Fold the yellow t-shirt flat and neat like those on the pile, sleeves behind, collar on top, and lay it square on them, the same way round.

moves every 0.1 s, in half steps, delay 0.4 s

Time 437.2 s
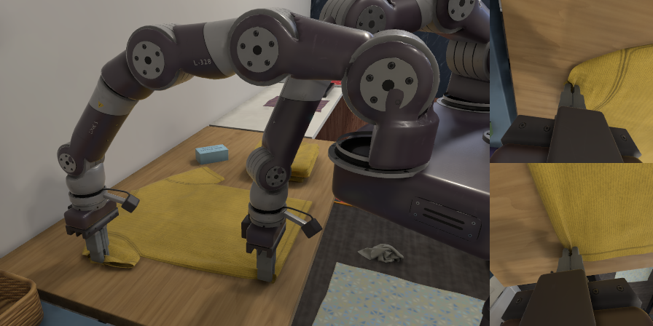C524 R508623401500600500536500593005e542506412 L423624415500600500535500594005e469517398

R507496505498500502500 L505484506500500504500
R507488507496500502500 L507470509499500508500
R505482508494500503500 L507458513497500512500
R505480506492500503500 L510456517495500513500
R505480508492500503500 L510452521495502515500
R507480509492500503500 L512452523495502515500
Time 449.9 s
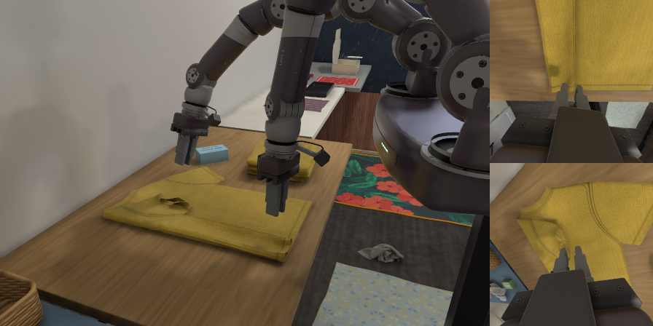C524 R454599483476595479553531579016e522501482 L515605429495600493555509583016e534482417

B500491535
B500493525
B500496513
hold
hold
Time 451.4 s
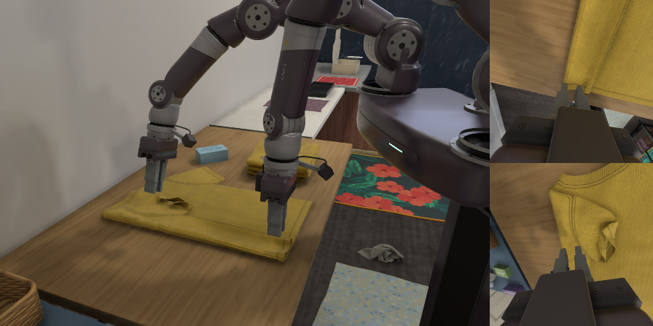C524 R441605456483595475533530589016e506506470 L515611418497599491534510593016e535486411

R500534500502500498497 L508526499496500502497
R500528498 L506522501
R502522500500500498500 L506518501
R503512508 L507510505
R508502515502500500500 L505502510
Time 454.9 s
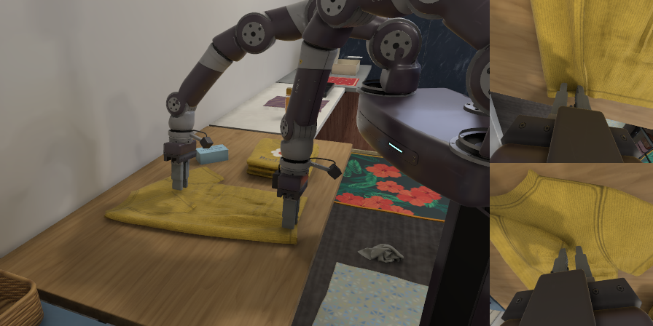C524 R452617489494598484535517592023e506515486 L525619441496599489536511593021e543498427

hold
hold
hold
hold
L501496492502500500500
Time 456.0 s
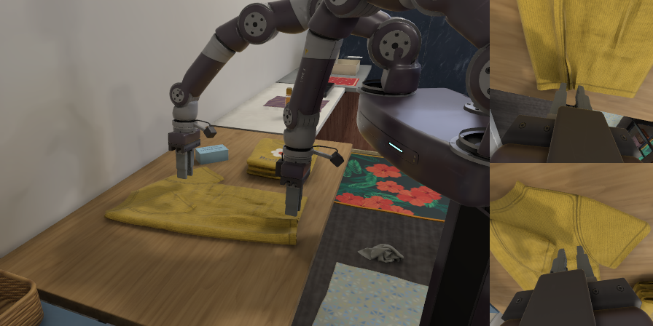C524 R455613497495599488535512593022e507510489 L527615446497600493536508593018e546493428

L493498467
L491504465504500500500
L492512463
L493520467502498500500
L496524474502498500500
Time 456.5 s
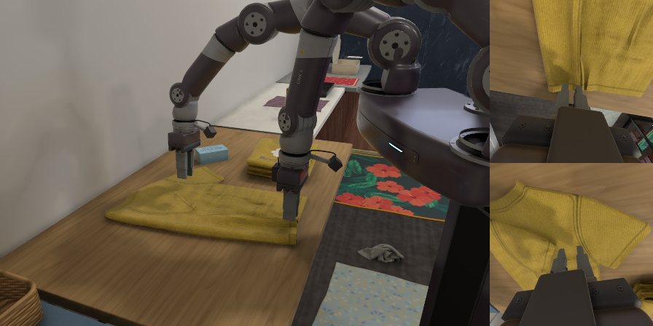C524 R455613497495599488535512593022e507510489 L525615439499600497536503593013e542491423

L498524484502500500500
L499522494502500500500
L500520498502500500500
L502518500502500500500
L502510500502500500500
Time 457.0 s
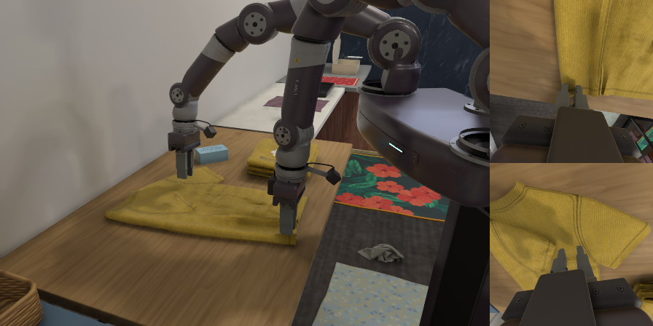C524 R455613496495599489535512593022e507510489 L523619431500600500535500594013e537493419

L502504498
L499502492
L497502486
L494502482
L494502482
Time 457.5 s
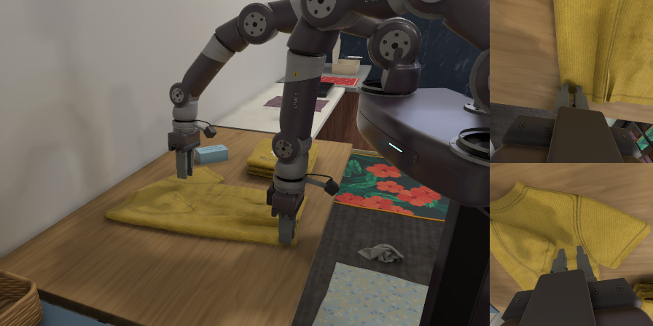C524 R455613497495599489535512593022e507510489 L522623431500600501535498594013e535498419

L494502482
L494502482
L494502480
L496502480
L496502480
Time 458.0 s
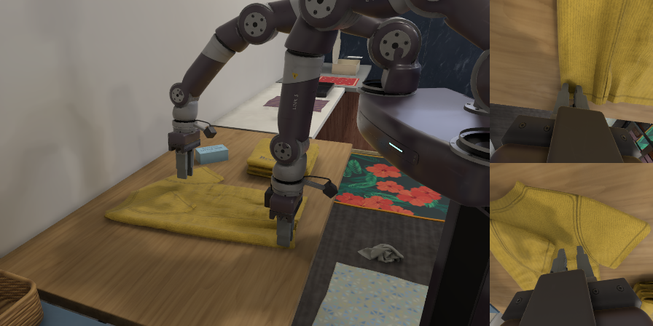C524 R455613497495599489535512593022e507511489 L521623428501600502535498594013e534498416

L496502480
L494502482
L494502482
L494502480
L494502480
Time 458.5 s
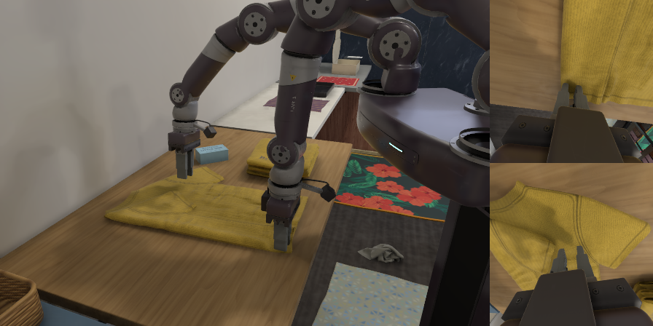C524 R455613497495599489535512593022e507511489 L519623424500600502535498594013e532498413

L494502482
L496502482
L499502488
hold
hold
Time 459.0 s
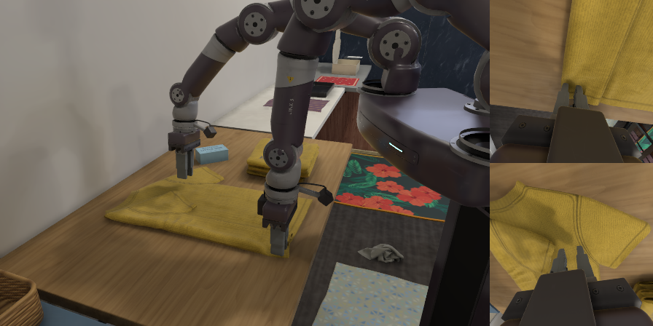C524 R455613497495599489535512593022e507511489 L517623420501600502535498594013e531498410

hold
L504502500500500500507
L504502504500500500514
L505502506
L507502505500500500507
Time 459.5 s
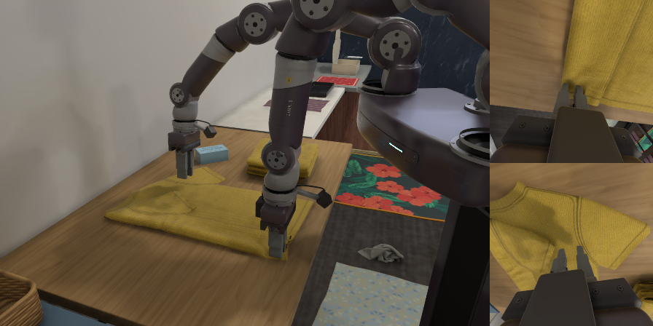C524 R455613497495599489535512593022e507511489 L516623418501600502535498594013e530498409

L507502507
L507500507500500500507
L505500508
L505500506500500500508
L505500506
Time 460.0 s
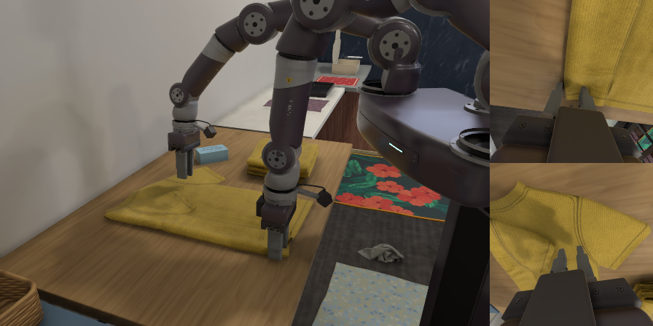C524 R455613496495599489535512593022e507511489 L517624420501600502535498594033e530498410

L507500507500500500507
L507500507
L507500507500500500507
L505500506
L505500506500500502506
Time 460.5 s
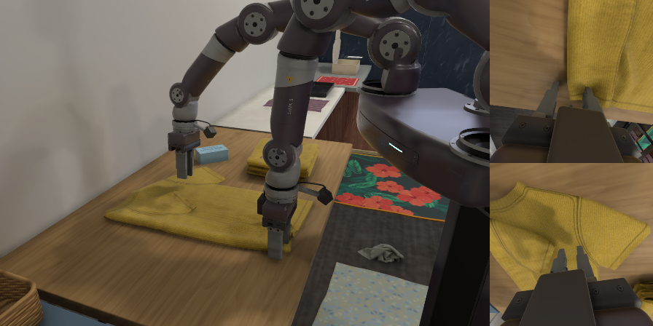C524 R455613496495599489535512593022e507510489 L517624422501600502535498594055e531498411

L505500506
L507500505
L504500504
L502498500
L502488498
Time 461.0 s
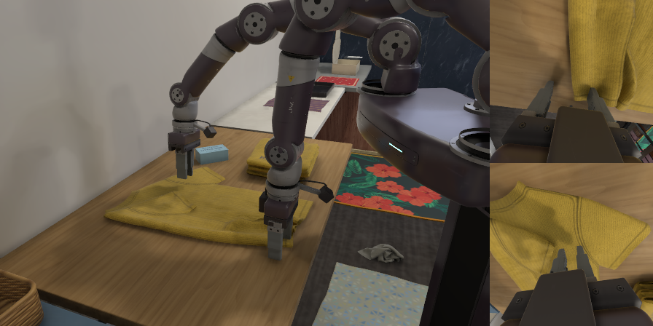C524 R455613497495599489535512593022e507510489 L518624424500600502535498594067e532498413

L502478500
L503468508498500500500
L505466512
L505476510
L502490504
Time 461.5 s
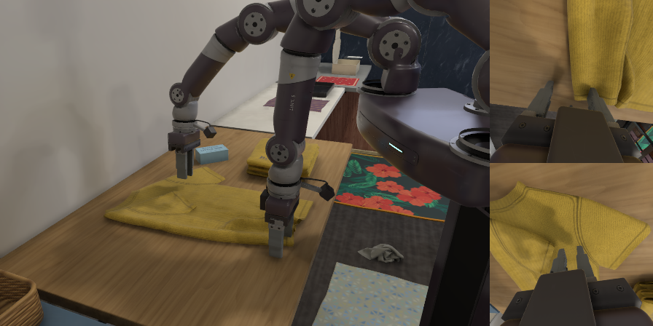C524 R454614497495599489535512593022e507510489 L518622424500600502535498594068e532497413

hold
hold
R503498506 L505496512500500500495
R505498514502500498503 L511492527500500500491
R510498521 L514490541
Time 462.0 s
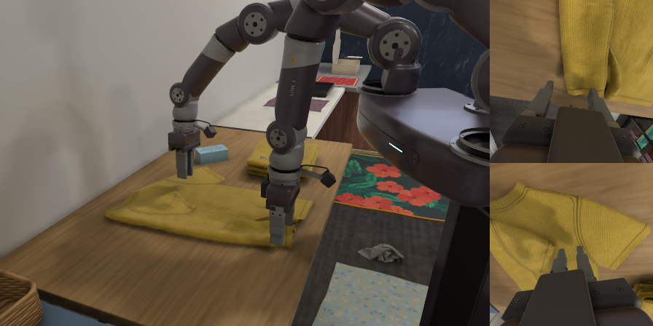C524 R455613497495599489535512593022e507510489 L519617427500600501535499594068e534492414

R510496525504500500500 L515490547500500500495
R511496527504500500500 L517492551
R511496527506500499503 L519492552500500500494
R513498527 L521494554
R513498531506500497500 L522494558500500500495
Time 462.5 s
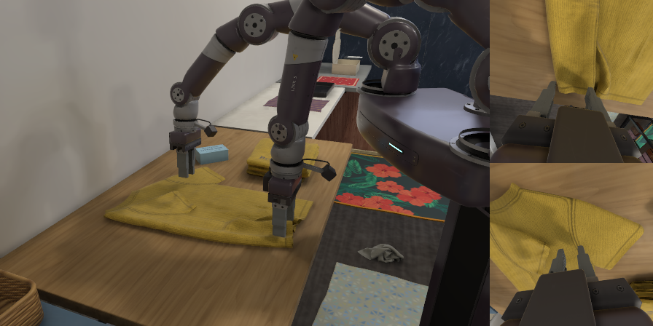C524 R456614500496599489536511593025e507511490 L521615433500600501535499594054e537491417

R513498531 L522496558
R511498531504500498504 L521498556500500500496
R511500531506500499500 L523502554
R511502531506500499500 L525504552502500500497
R513504527 L523506550
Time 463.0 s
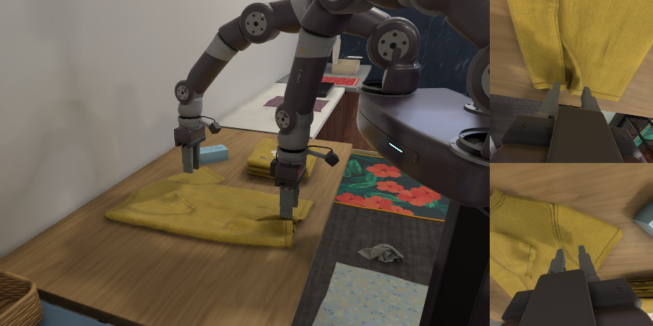C524 R458613508498600494536507593028e509510493 L525614448500600500535500594043e543492426

R511506527504500498503 L523508546502500500496
R510508525 L520510542
R510508521504500500500 L520510536
R508506517504500500500 L517510531
R508504515 L514508525
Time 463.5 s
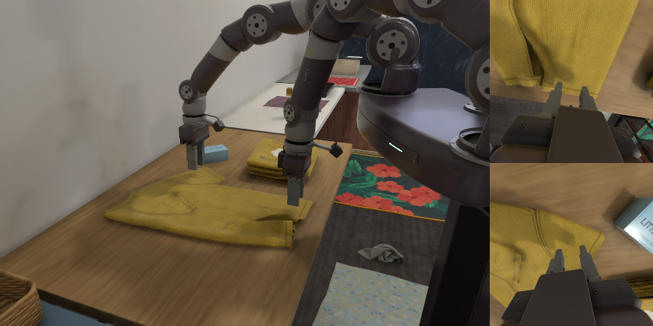C524 R461615516499600497536504593036e510511497 L531615462500600500535500594032e549496433

L509504513
R502500502502500500500 L504500504
R502498498
hold
R504494498 L502498496500500500496
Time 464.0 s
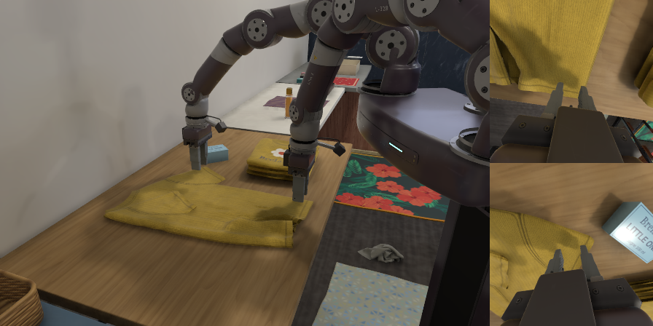C524 R462617522500600499536501593035e510514500 L535618471500600500535500594032e552501438

R509486493 L499492488
R515474487 L494486480500500502494
R520466480 L489482473
R526462477500500500497 L489480469500500500497
R530464475 L489480465
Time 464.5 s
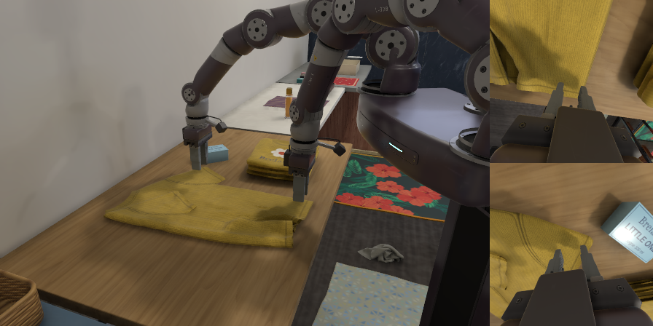C524 R463617522500600500536500593035e510514500 L535618470500600500535500594028e552501439

R534466473 L486482463500500500497
R539472468 L486486461
R545478466500500500496 L486492457498500500496
R552488461 L485496449
R558494456 L485496445500500500496
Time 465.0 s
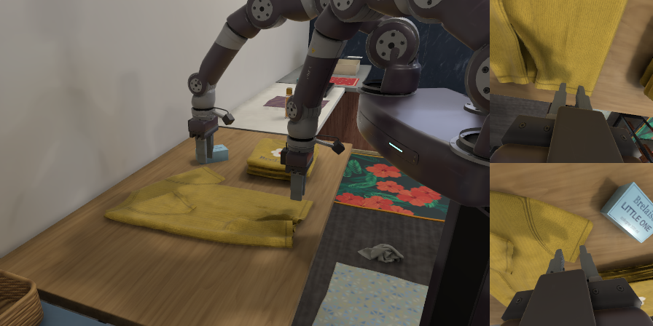C524 R468608516500600500536500593032e513503497 L532614463500600501535499594018e550496435

R565498449 L484496443
R575500445500498498496 L482498441
R583502440 L482498441
R587502439 L484498439498500500496
R589502439 L484496443
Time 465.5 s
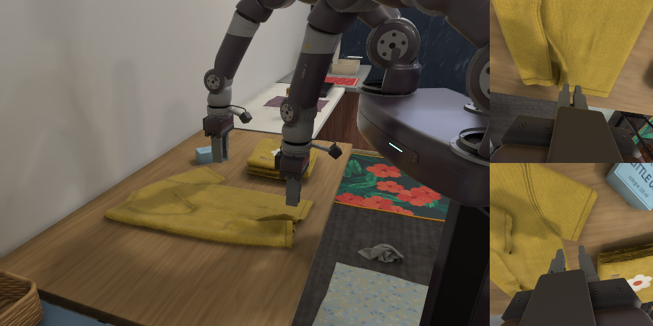C524 R481605507499600500536500593028e518491493 L527612451500600501535499594010e546491429

R587504441498500500496 L487498449500500502495
R585506444 L490500457500500502500
R579506446500500498500e525496469 L490500461e491498489
R578510450e529504467 L491504467e481502488
R578516452500500498497e509510471 L493510471e483508488
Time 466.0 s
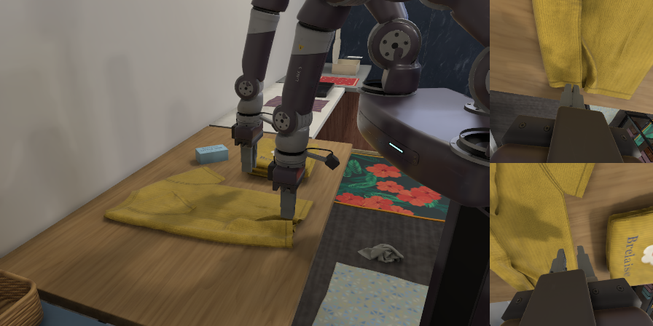C524 R503606491500600500535500594020e524484485 L523612436500600500535499594000e540489420

R574522455e491516473 L496516476
R568526457e487526471 L496520480
R553528467e492530475 L499520488e492512497
R538528476 L502518496
R525526488 L502518500
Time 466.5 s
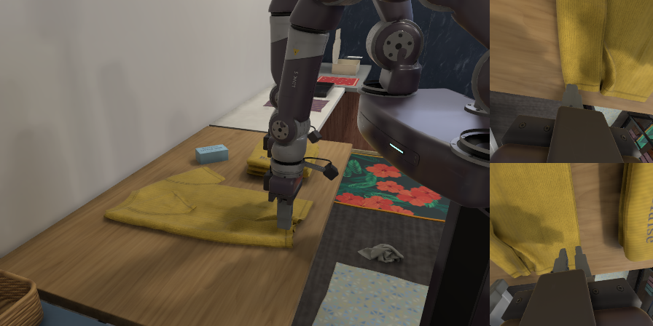C524 R523610478500600500535500594017e529483477 L520614427500600500535500594000e536489415

R513524493 L502518500
R508522495 L502518498
R504520498 L502518498
R504518498 L502516498
R504516498 L502512500
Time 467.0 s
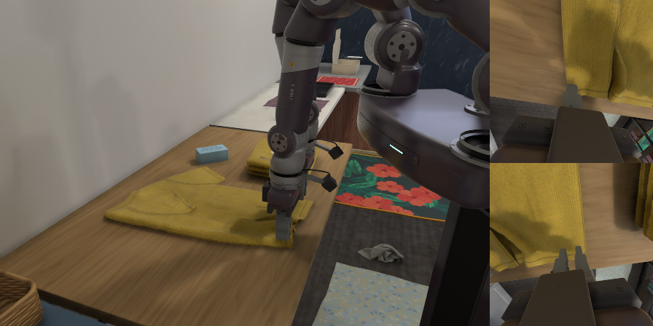C524 R534618471500600500535500594017e526491471 L519619426500600500535500594000e533493415

L502508500
L502502498
R500498500500500502497 L499500492
L497502486
L496502482
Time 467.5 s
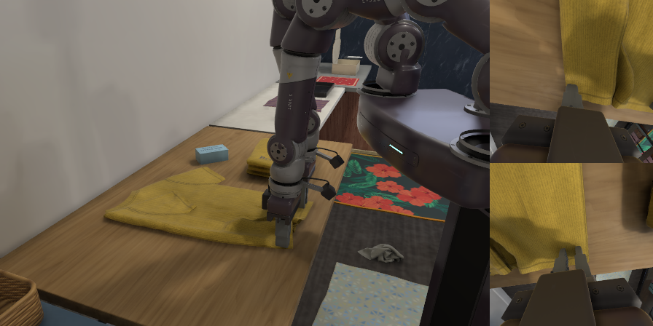C524 R534623471501600500535500594017e524497471 L519624426500600500535500594000e532498416

L496500480
L496500480
L494502482
R502498498500500500503 L494502482
L496500480
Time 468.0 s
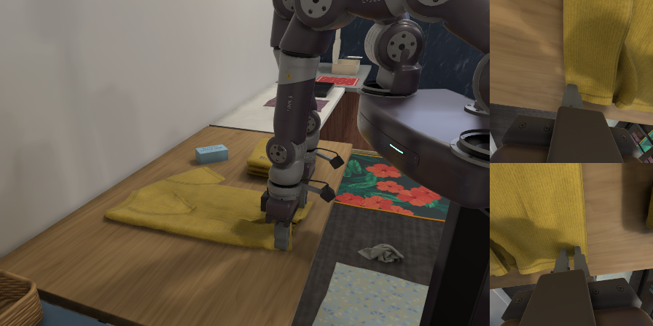C524 R534623471500600500535500594015e524497471 L519623423500600500536500593000e531498414

L496502480
R502500498500500500497 L496502480
L496502480
L498502480
L496500480
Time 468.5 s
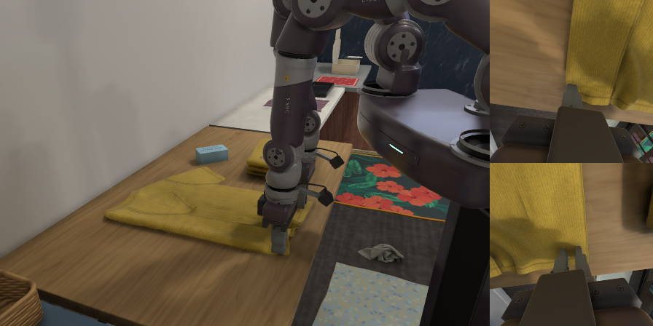C524 R534623471500600500535500594017e524497471 L517623419500600501535500594000e530498411

L496502482
L499502488
hold
hold
hold
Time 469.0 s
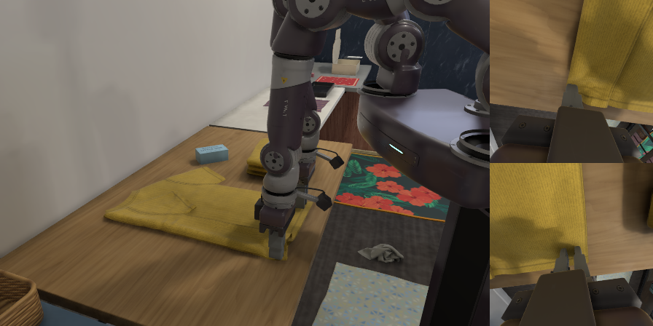C524 R534623471500600500535500594015e524497471 L515623415500600501535500594000e528497408

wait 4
L501502492
L501502490
L499502488
L499502488
hold
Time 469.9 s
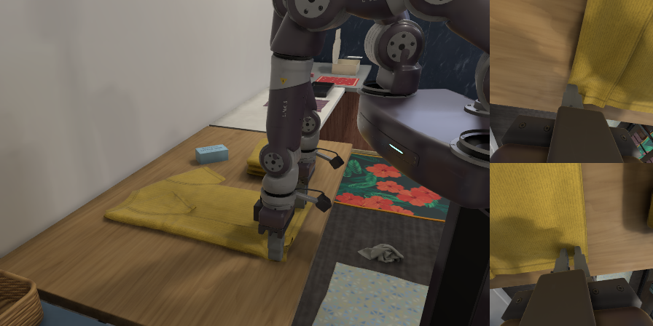C524 R534623471500600500535500594015e524497471 L515623415500600501535500594000e527497407

hold
hold
hold
R500492500 L504494496
R500484500 L504488496
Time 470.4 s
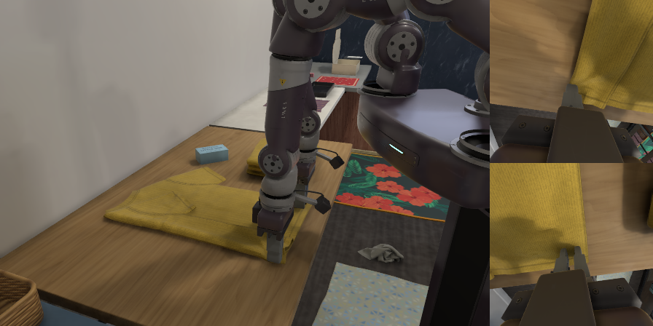C524 R534623471500600500535500594015e524497471 L514624413500600501535500594000e527498406

R500478498502500500503 L502482498
R502476498500500500503 L502478500
R502476500 L504478500
R498478502 L502478502500500500510
R490478505 L502480502500500500506
R481476510 L502480504500500500504
R468474521502500500503 L505482510
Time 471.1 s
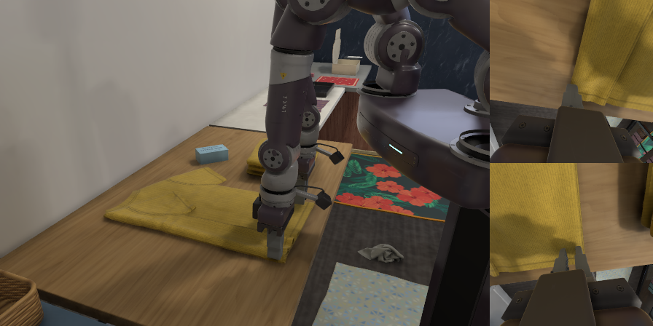C524 R534619471500600500535500594017e525493471 L514620412500600500535500594000e528494405

R453476531 L508480519500500500505
R440478540500500500500 L509480529
R432480545e479484536 L511482535500500500506e511492511
R430486547e475494535 L512488541e518494524
R428494547500500500505e481502532 L512492545e519496528
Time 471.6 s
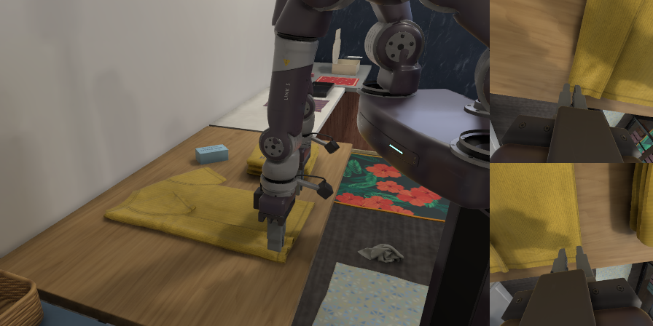C524 R530613473500600500535500594020e527486473 L515615414500600500535500594008e530490406

R426498549e485512530 L519496548e519502532
R423498552 L521496554500500500504e520502536
R417500556 L524500562
R413502559502500502505 L525502570
R413504559 L527502574
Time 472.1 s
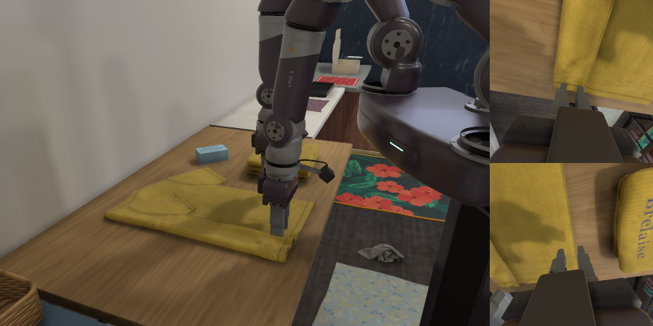C524 R512609485501600500535500594025e524484482 L517612423500600500535500594020e534488412

R415504556 L529504574502500500504
R423504552 L529504572
R432506549500500502504 L527504570
R442506542 L526504564
R453506533 L523506556
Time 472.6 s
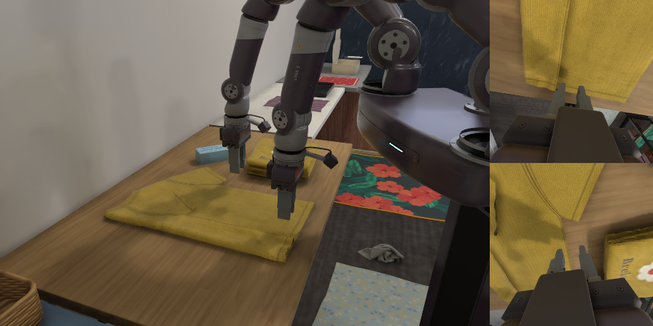C524 R490610501501600500535500594030e518490490 L523612440500600499535501594024e541489423

R460508528 L521508548
R466510523 L520508542502500500503
R472512519 L520510538
R477514516 L519512532
R481514516 L517512531
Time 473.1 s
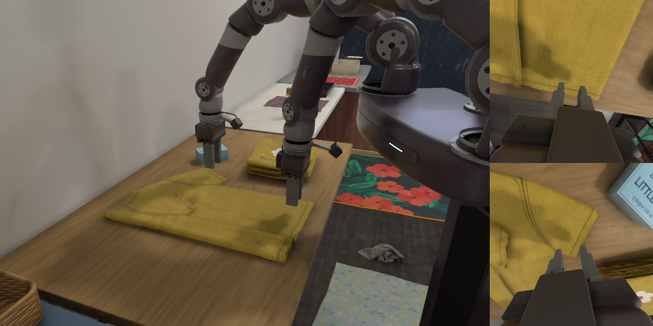C524 R473612513501600499535501594034e513501496 L529614458499600500535501594028e548494432

R487514513500500502503 L515512527
R491514509 L514512521
R493510507 L511510515
R496504502 L509506507
R500500500502500500500 L504500504
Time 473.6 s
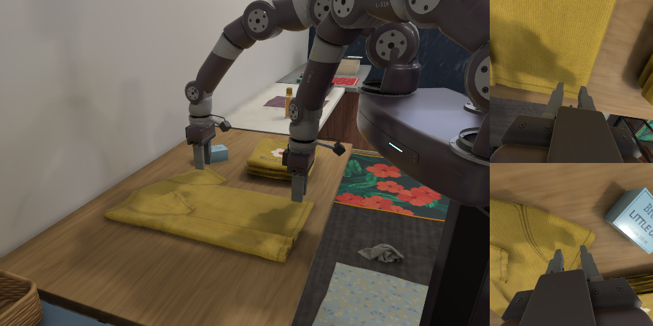C524 R465615519500600500535500594034e510510499 L534617468500600500535500594031e552499438

hold
hold
hold
hold
hold
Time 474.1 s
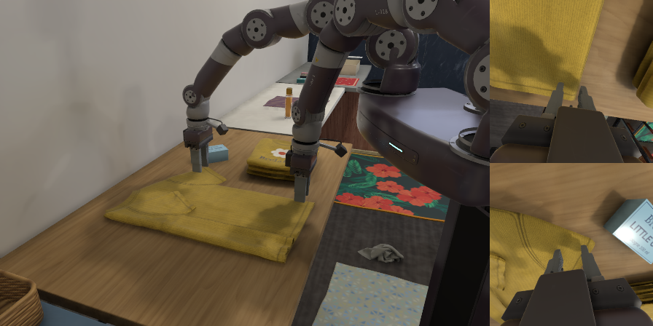C524 R463618521500600500535500594037e510514499 L536620472500600500535500594031e553502440

R502496498 L500498498
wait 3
R502500498 L504502498
R504504498 L506504495
R504506498 L505508493
R504508496 L507508493
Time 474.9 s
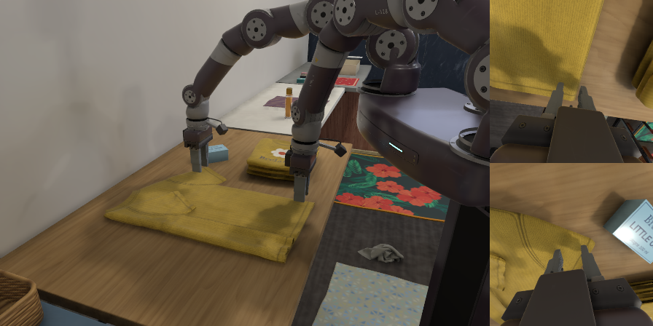C524 R463618521500600500535500594037e510514499 L536619472500600500535500594031e553502440

R504508496 L507510493
R504510496 L507510493
R504510498 L508510495
R502508498 L508508495
R502506498 L508508495
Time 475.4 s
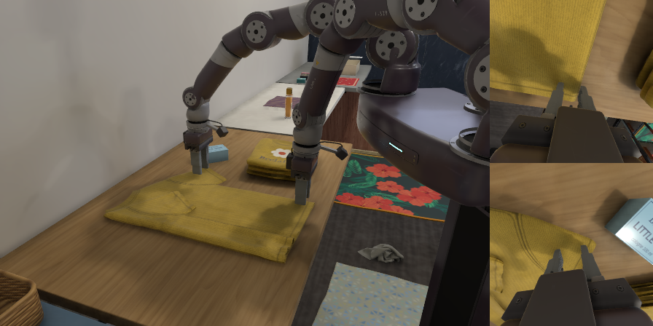C524 R463620520500600500535500594037e510515499 L537621471500600500535500594031e553503440

R504504498500500500497 L506506495
R504502498 L504504496500500500497
hold
hold
hold
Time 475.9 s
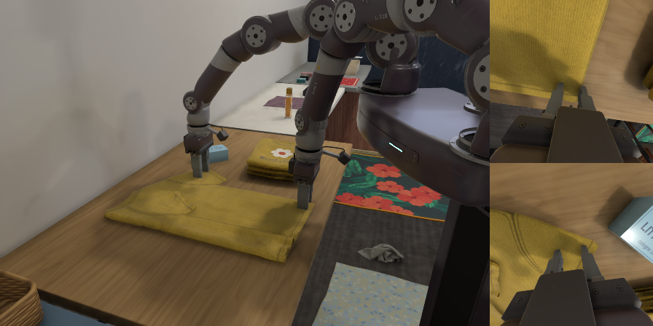C524 R463623520500600500535500594037e509518499 L538624471500600500535500594031e554505440

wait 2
R502502496500500500497 L502502498500500498503
R501502494500500500492 L502502498500500498497
R501502492 L502502496
R501502492500500500497 L501502494500500500497
L501502494
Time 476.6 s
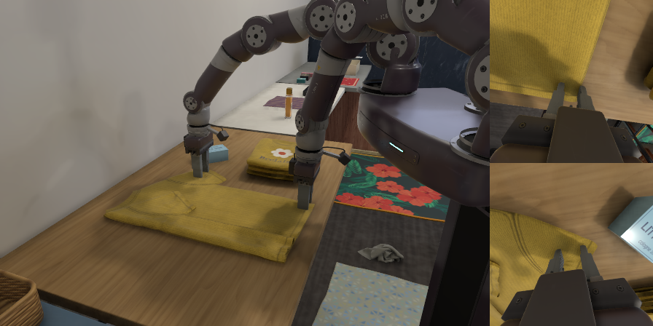C524 R463623520500600500535500594035e509518499 L538624470499600500535500594028e554505440

R501502494500500500495 L501502494500500500497
R501502492 L501502492
R501502492500500500497 L499502492500500500496
R501502492 L499502492
R501502492500500500496 L501502494500500500497
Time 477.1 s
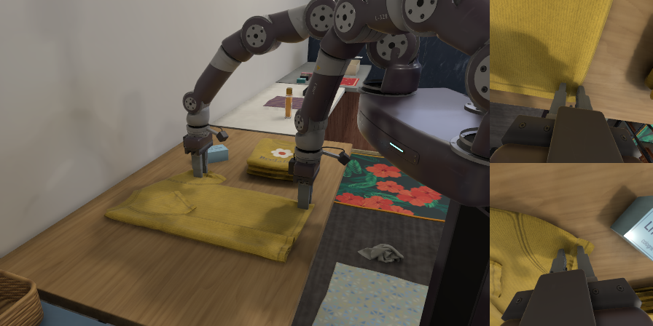C524 R463623519500600500535500594024e509518499 L538624470500600500536500593022e554505440

R501502492 L501502494
R501502492498500500494 L501502494500500500494
R501502492498500500494 L499502490500500500494
R501502490 L499502490
L499502490
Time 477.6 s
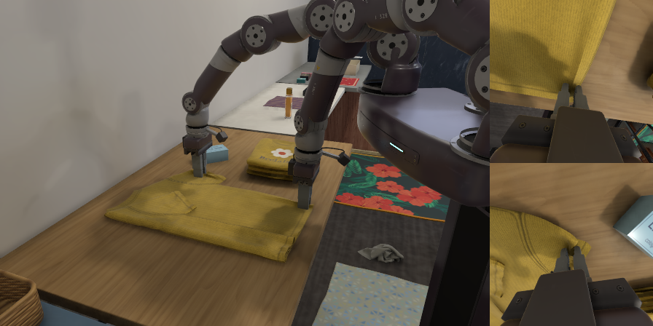C524 R463623518500600500535500594013e509517498 L538624469500600500536500593012e553505440

hold
hold
hold
R501488492504500502500 L502494496502500500500
R499472488508500503500 L501488494506500497500
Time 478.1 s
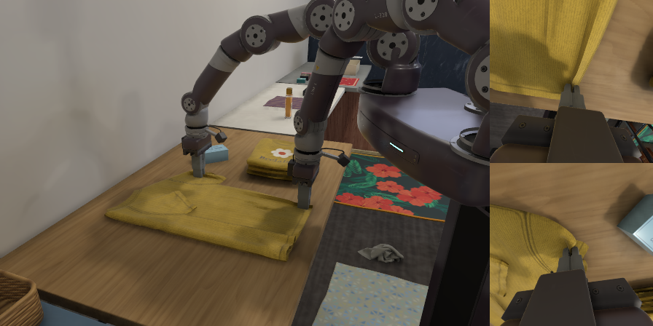C524 R462623516500600500535500593005e509517497 L537624468500600500536500593004e553504439

R496458484511500505500 L501482492508500497500
R496454480511500507500 L501478490508500497500
R496454476511500507500 L499478490508500497500
R494452475513498507500 L499480488510500495500
R491452471515498509500 L497480488510500495500
